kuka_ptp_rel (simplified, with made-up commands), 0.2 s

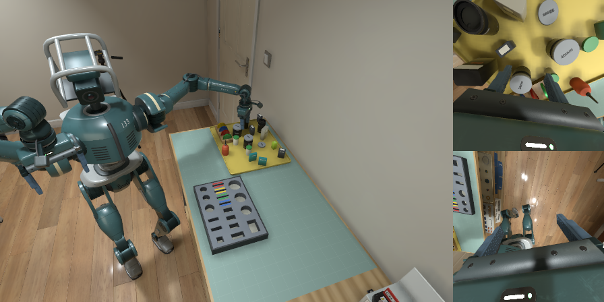R joints 158 40 -120 94 -41 107 -133, 355 -218 455, 0 0 -100, 0 -100 0, 110. L joints 86 115 -92 79 -86 81 -15, 180 716 110, 6 2 -100, 36 -93 0, 67. Torso joints 381. Base. Camera 1002 -220 984, -54 52 -66, 68 73 2

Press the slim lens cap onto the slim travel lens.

L: PTP_REL {A1 -0.73, A2 -4.99, A3 1.31, A4 -3.10, A5 -0.62, A6 -2.88, A7 9.48}
L: GRIP(63.0)
